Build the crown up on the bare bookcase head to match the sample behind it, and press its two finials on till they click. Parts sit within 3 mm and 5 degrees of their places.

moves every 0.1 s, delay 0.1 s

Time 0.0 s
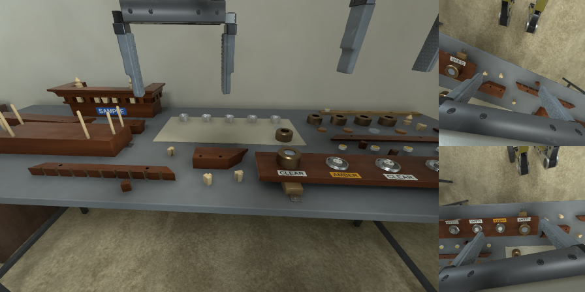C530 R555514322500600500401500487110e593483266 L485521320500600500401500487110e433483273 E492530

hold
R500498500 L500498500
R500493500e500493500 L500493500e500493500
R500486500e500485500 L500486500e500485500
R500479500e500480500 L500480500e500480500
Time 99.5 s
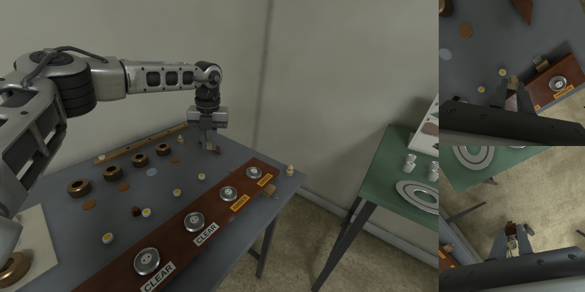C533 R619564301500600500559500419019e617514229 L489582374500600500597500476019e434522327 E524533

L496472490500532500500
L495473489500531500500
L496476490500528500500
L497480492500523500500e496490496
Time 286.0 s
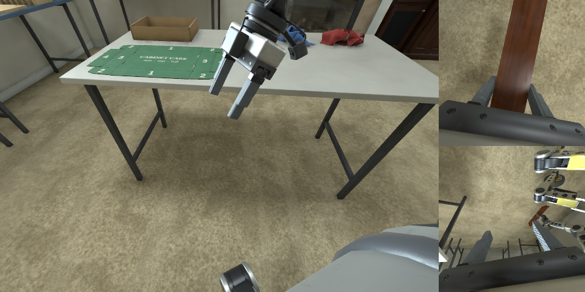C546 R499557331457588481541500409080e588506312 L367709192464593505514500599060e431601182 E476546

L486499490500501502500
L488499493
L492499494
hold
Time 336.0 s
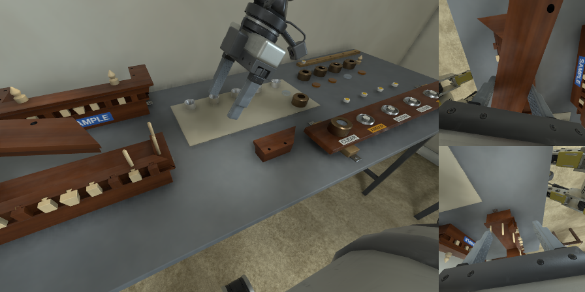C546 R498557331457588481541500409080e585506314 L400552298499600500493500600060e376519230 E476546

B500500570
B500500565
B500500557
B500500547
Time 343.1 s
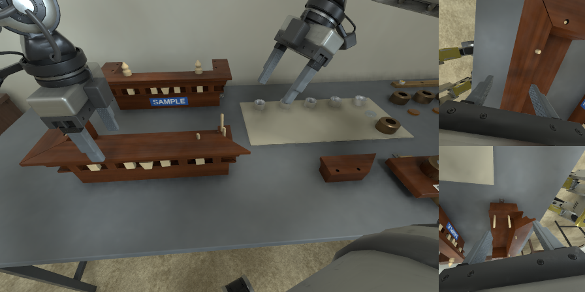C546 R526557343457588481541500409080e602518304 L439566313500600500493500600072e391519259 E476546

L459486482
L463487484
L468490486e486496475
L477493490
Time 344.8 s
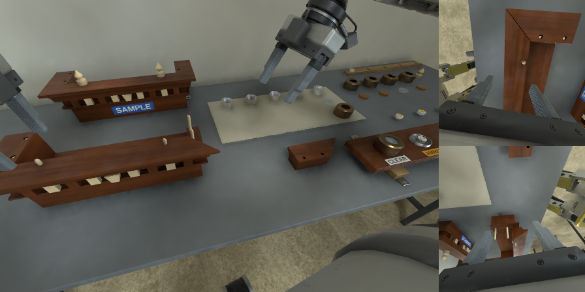C546 R526556343457588481541500409080e603518303 L419560304500600500493500600072e381517245 E476546

R498500500 B497500494
R498500500 L499500499 B489500501
B477500502
B466500501
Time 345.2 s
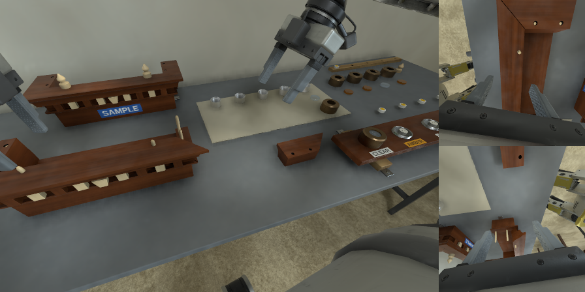C546 R526557343457588480541500409080e603518302 L419560304500600500493500600072e382517242 E476546

B456500500
B449500500
B442500500
B438500500
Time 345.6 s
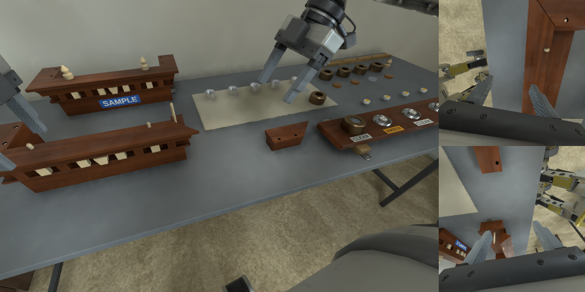C546 R526556343457588481541500409080e603518301 L419560304500600500493500600072e382517241 E476546

B435500500
B435500500
B437500500
B441500500
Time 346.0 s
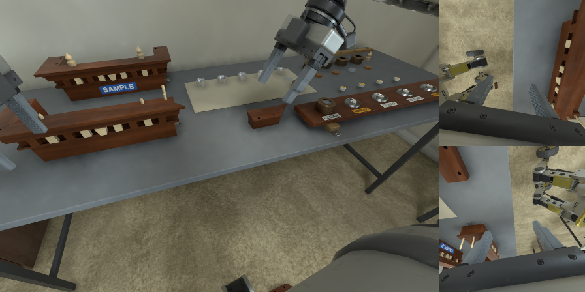C546 R526556343457588481541500409080e603518301 L419560304500600500493500600072e382517241 E476546

B446500500
B453500500
B461500501
B471500501
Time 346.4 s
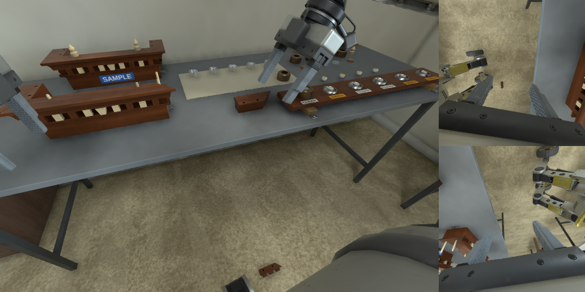C546 R526556343457588481541500409080e602518303 L419559304500600500493500600072e381517242 E476546

B482500500
B493500500
B500500508
B502500523
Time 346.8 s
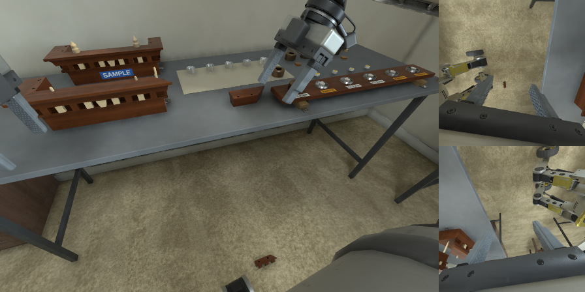C546 R526556343457588481541500409080e601518305 L419559304500600500493500600072e380517243 E476546

R499500500 B500500540
L499500499 B499500553
R499500500 B499500561
B500500566
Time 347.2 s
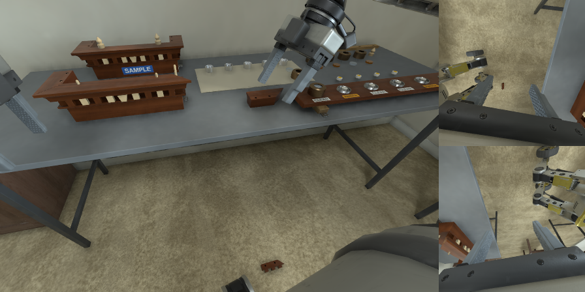C546 R526556343457588481541500409080e600518307 L419560304500600500493500600072e380517241 E476546

R499500500 B500500567
L499500499 B500500563
L500500499 B500500555
B500500543
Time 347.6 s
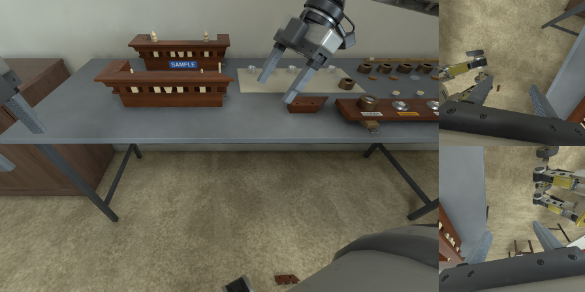C546 R526556343457588481541500409080e600518307 L418560303500600500493500600072e380517241 E476546

R501500500 L501500501 B500500528
B500500512
R502500500 L501500501
hold
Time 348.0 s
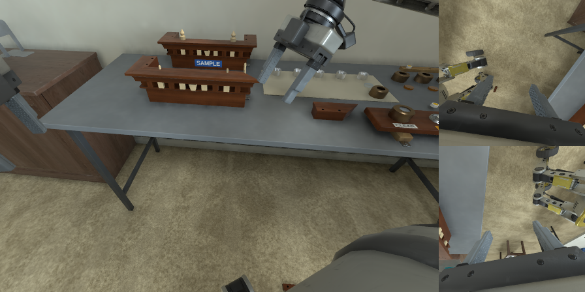C546 R526556343457588481541500409080e602518304 L419560304500600500493500600072e381517244 E476546

hold
hold
R499503499501497500500
R499507498503494500500
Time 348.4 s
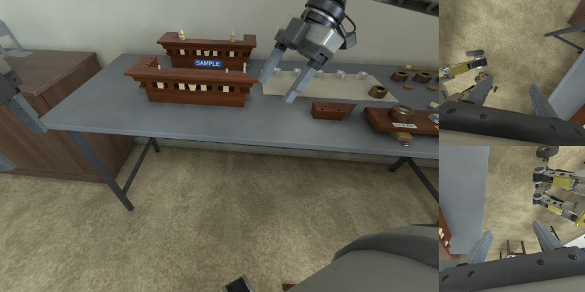C546 R526556343457588481541500409080e602518305 L419560304500600500493500600072e381517244 E476546

R498514497506490500500
R498519495509485499500
R497524493510481499500
R496526493511478499500
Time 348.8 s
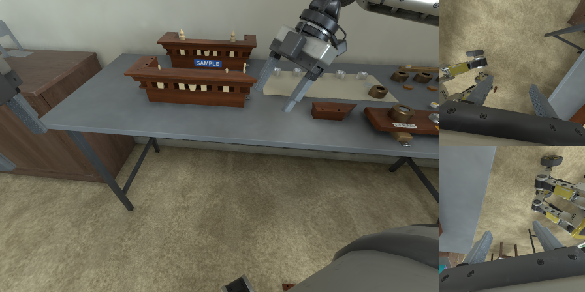C546 R525563341461590482558509419080e602520305 L419560304500600500493500600072e381517244 E476546

R496527493511477499500
R496527493511477499500
R496527493511477499500
R496527493510477499500
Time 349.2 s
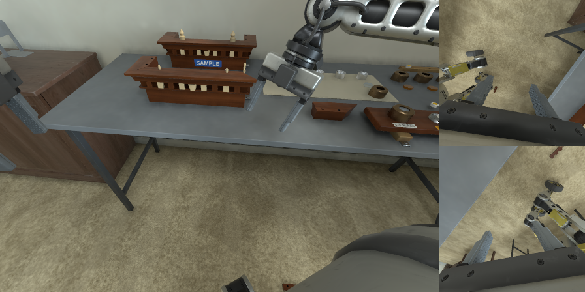C546 R523575338468594485582519446080e601522307 L419560304500600500493500600072e381517244 E476546

R496527493509477498500e494499506
R496527493509477498500e495502506
R496526493509476498500e495508507
R496527492508476498500e493506508
